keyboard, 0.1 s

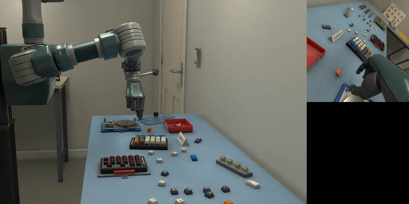R -54 324 1335, 1 100 0, 19 0 -98, 18, tips 15 24 124, 15 71 125, 6 44 74, -10 40 66, -21 39 59. Base. Camera 1246, 0 20 98, 100 -1 0

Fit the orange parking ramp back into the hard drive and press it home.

> d9 f3 e6 thumb 0 -1 1 index 0 -1 1
